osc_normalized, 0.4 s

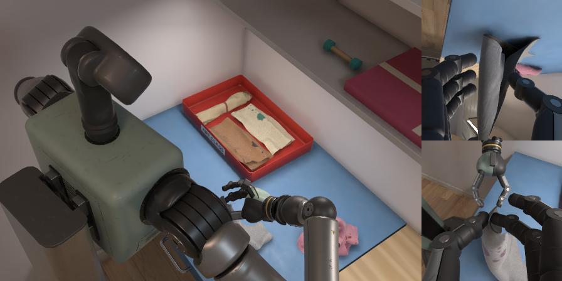R 325 -95 263, -15 85 -50, 96 25 14, 0, tips 0 -11 145, 23 30 147, 0 5 143, -23 30 147. L 303 41 108, 18 -76 -62, 97 24 0, 40, tips 0 30 145, 23 -28 147, 0 -28 147, -23 -28 147. Base. Camera -284 -606 1349, 50 47 -73, 69 -73 1

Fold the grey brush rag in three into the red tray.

[0.000, 0.000, 0.000, 0.000, 0.000, 0.000, 1.00, 0.000, 0.000, 0.000, 0.000, 0.000, 0.000, 0.000, 0.000, 0.000, 0.000, 0.000, 0.000, 0.000, 0.000, 0.000, 0.000, 0.000, 0.000, 0.35, 0.000, 0.000, 0.000, 0.000, 0.000, 0.000, 0.000, 0.000, 0.000, 0.000, 0.000, 0.000, 0.000, 0.000, 0.000]
